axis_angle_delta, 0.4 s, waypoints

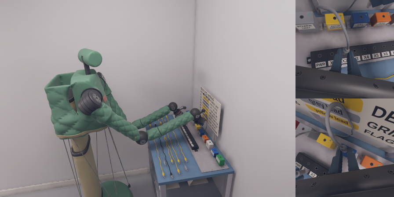R 984 -29 138, 44 36 -82, 62 -78 -1, 13. L 864 69 112, 53 -19 -82, -34 -94 0, 13. Base. Camera 362 -1459 1135, 9 90 -42, 99 -13 -7

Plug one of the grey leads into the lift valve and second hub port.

right position: 0.2 0.2 -3.0; rotation: -0.06 -0.54 0.84 0.9; gripper: 0.0
left position: 0.2 -0.4 -2.5; rotation: 0.22 -0.52 -0.83 0.7; gripper: 0.0
base: 0.0 0.0 0.0
